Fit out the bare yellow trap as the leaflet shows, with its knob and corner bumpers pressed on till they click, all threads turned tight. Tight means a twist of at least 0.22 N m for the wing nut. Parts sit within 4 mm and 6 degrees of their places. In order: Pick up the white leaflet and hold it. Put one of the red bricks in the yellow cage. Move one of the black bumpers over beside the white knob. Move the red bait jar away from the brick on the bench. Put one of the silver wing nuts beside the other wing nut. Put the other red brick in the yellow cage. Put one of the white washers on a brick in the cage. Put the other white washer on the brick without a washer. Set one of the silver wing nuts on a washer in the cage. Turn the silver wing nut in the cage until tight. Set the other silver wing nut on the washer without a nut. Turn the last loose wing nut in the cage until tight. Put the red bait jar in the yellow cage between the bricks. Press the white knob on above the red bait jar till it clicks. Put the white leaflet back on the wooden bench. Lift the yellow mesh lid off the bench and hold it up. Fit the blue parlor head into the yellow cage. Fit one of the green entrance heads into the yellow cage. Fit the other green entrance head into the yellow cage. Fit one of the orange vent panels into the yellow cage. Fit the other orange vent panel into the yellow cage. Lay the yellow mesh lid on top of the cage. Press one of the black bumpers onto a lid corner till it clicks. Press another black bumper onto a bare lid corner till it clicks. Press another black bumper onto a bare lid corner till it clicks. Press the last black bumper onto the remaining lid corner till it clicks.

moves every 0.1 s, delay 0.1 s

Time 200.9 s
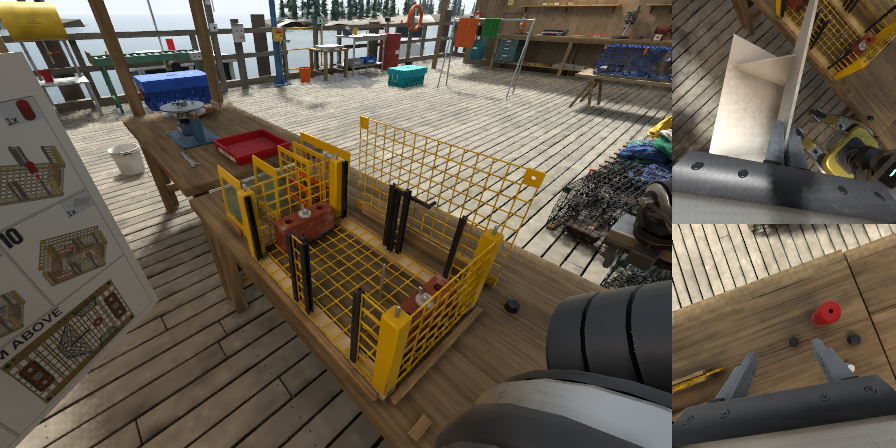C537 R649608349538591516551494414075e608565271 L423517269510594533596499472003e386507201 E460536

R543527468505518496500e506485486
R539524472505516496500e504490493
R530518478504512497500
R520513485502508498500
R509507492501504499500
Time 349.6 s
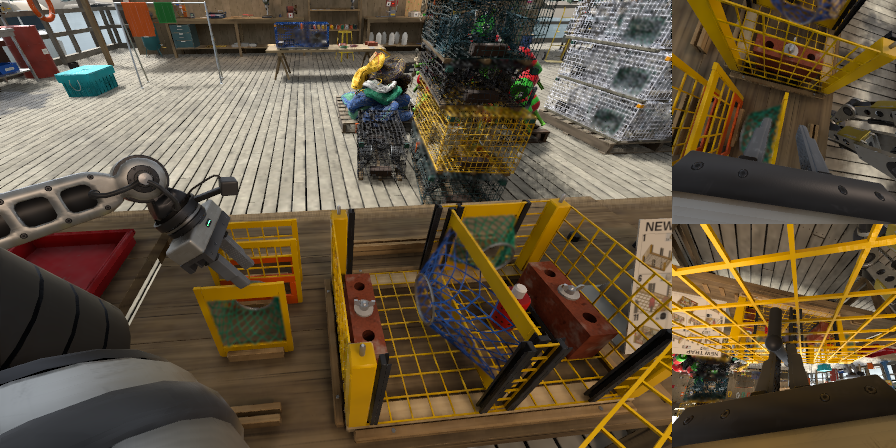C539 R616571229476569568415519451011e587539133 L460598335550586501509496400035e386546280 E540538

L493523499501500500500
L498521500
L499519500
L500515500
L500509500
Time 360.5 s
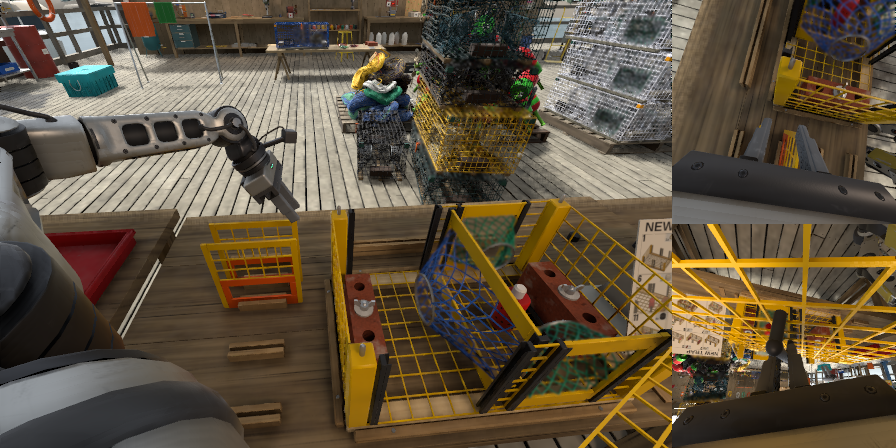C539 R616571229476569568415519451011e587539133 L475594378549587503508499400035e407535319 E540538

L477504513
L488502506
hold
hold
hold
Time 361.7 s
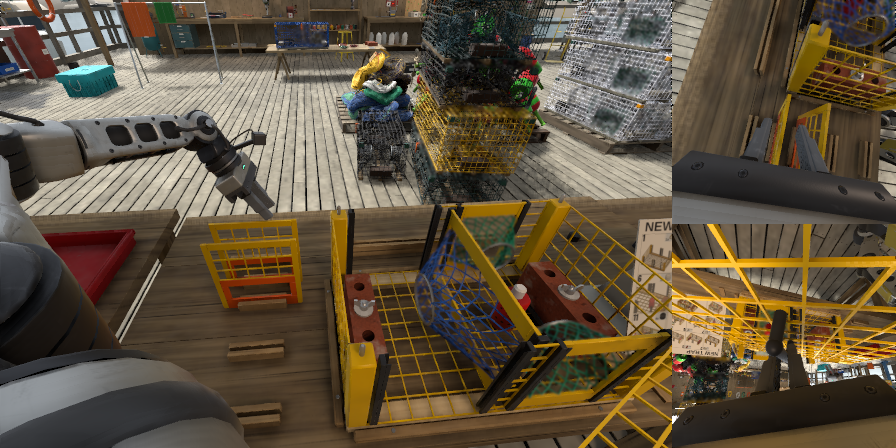C539 R616571229476569568415519451011e586539133 L461598384550586504508500400035e405535317 E540538

L484520498
L492522499
L498521500
L499518500
L500511500
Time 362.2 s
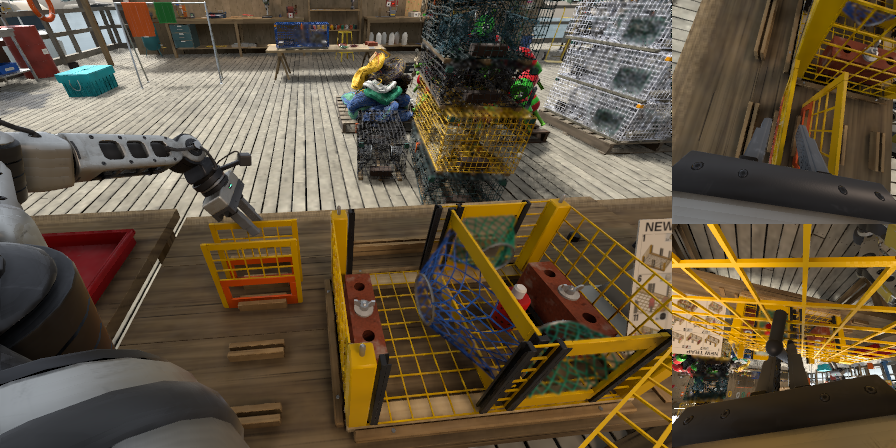C539 R616571229476569568415519451011e587539133 L453609383550586505508500400035e404536316 E540538

hold
hold
L500500500500499500465
hold
hold
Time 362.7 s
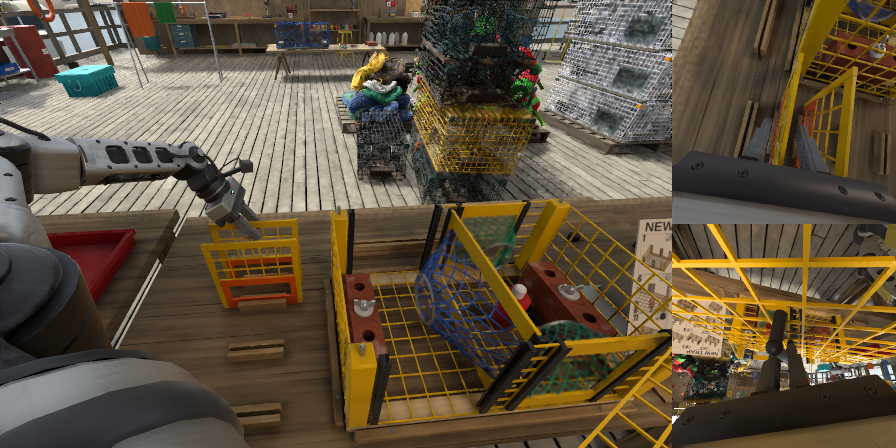C539 R616571229476569568415519451011e587539133 L453612383550586505509500400005e405536317 E540538

hold
hold
hold
L499489500
L500477500
L504470501502500500500
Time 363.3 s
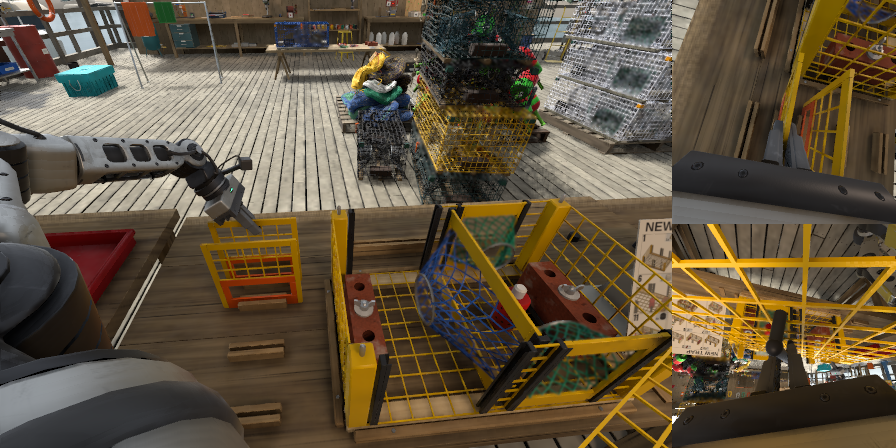C539 R616571229476569568415519451011e587539133 L453607383550586505509500400005e404535316 E540538

L510469503503501500500
L521467507505500499500
L532466511508500499500
L540465513509500499500
L543465513509500499500
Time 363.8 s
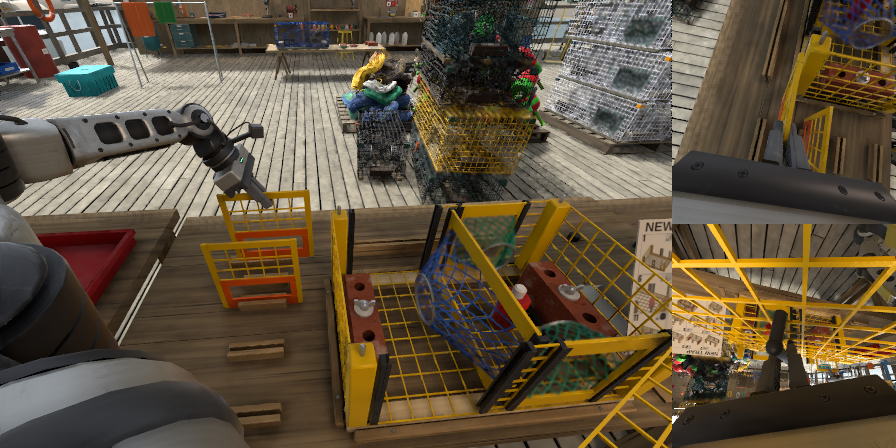C539 R616571229476569568415519451011e587539133 L464592386550585513509510401005e403534315 E540538

L544464512508500499500
L544464509506500498500
L544464507504500498500
L544464505503500498500
L544464503501500497500
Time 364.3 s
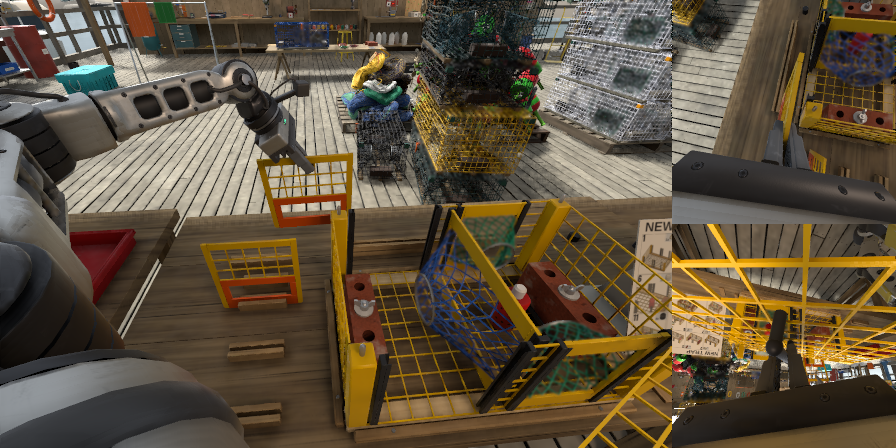C539 R616571229476569568415519451011e587539133 L490570392552582523510521403005e414533325 E540538

L544464501e529489518
L544465499497500499500e535483519
L545465497495500500500e539483518
L544465495493500500500e544483517
L544467493492501501500
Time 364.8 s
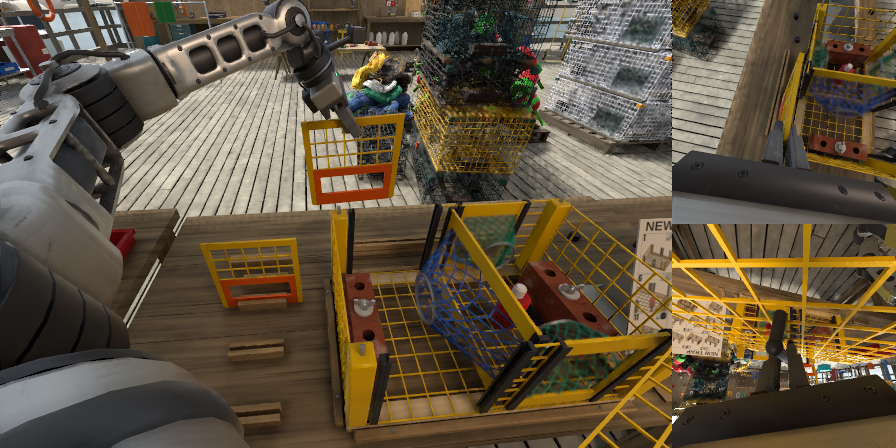C539 R616571229476569568415519451011e587539133 L512553391553583518510515402005e429527333 E540538

L544476491492501502500
L543486490493500502500
L534495491494499502500
L523500493496500501500
L511501497498500500500
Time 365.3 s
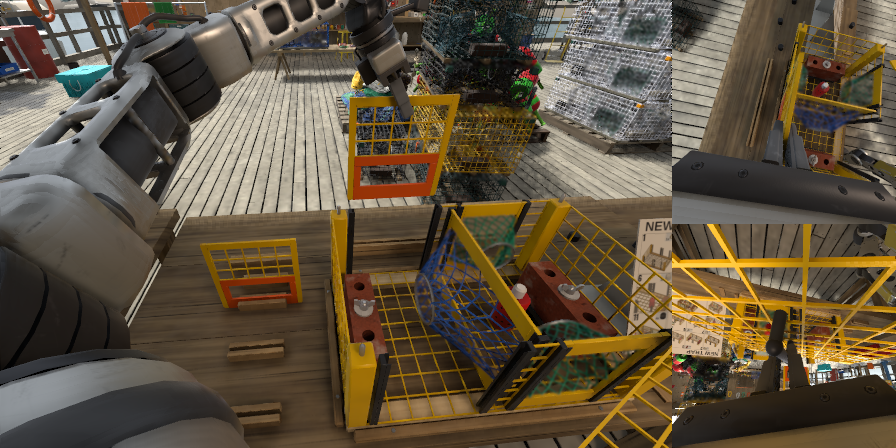C539 R616571229476569568415519451011e586539133 L534544387550586506509502400005e453519338 E540538

hold
L499500500
hold
hold
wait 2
L500507500
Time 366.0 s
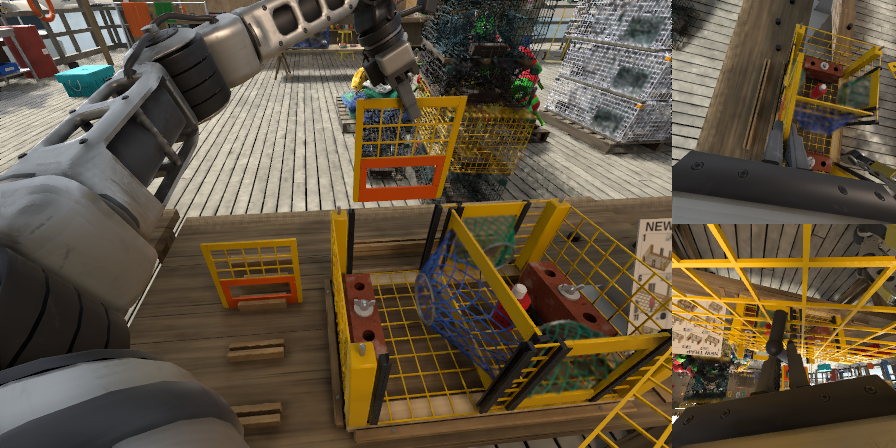C539 R616571229476569568415519451011e587539133 L536545386550586505509501400005e456519338 E540538

L500514501499501500500
L500515501
L500512500500500500500
L499514499
L499518500
